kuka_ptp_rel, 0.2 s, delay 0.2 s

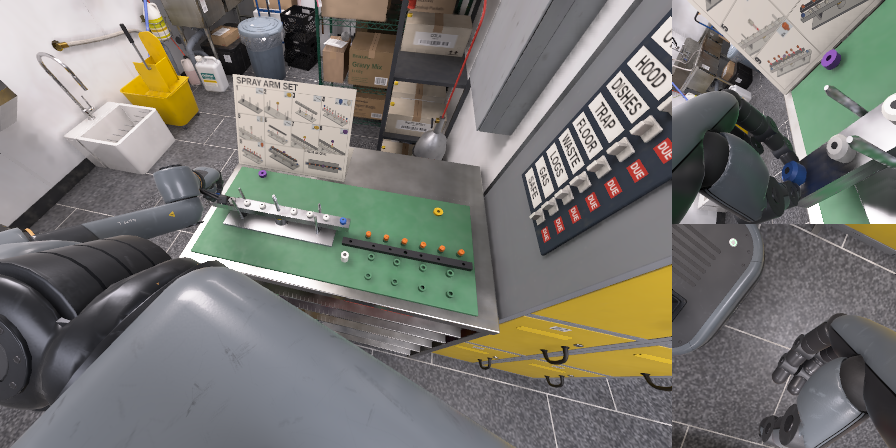R joints -37 12 -8 78 11 -55 -5, 13 -338 641, -78 0 -62, 62 1 -78, 32, tips 17 23 124, 26 71 125, 6 71 124, -15 71 121. L joints -51 68 9 113 10 -40 63, 334 601 975, -6 25 -97, -88 -46 -7, 2, tips 15 -34 122, 25 -61 125, 6 -45 63, -14 -43 57. Torso joints 818. Base. Head 31 57. Camera 109 34 1559, 47 27 -84, 51 -86 0

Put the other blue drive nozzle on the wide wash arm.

R: GRIP(31.1)
L: PTP_REL {A1 0.10, A2 -0.03, A3 -0.12, A4 -0.08, A5 -0.06, A6 0.02, A7 0.01}
L: GRIP(0.0)
L: SET_thumb({thumb_x 0.0, thumb_y 1.0, thumb_z 0.5})
L: SET_index({index_x 0.0, index_y -1.1, index_z 0.5})
